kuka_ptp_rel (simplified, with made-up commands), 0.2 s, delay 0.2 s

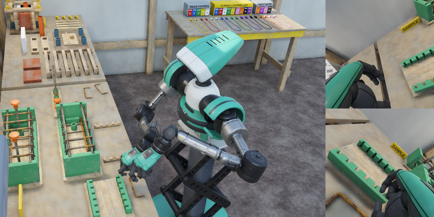R joints 45 8 -67 106 1 -96 65, 437 92 79, 8 0 -100, 100 5 8, 9, tips 17 30 106, 18 64 108, 6 43 74, -10 41 66, -22 39 59. L joints 88 82 -67 125 71 -78 47, 462 301 274, 0 0 -100, -100 -6 0, 41, tips 15 -19 125, 24 -74 125, 6 -74 126, -9 -40 65, -21 -39 60. Torso joints 268. Base. Camera 885 1249 1284, -38 -74 -55, -91 41 7

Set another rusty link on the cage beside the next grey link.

R: PTP_REL {A1 -0.33, A2 -1.51, A3 -0.88, A4 -1.76, A5 -1.55, A6 -0.81, A7 1.63}
R: GRIP(9.0)
L: PTP_REL {A1 -0.02, A2 0.11, A3 0.00, A4 0.04, A5 0.03, A6 0.08, A7 -0.04}
L: GRIP(40.4)
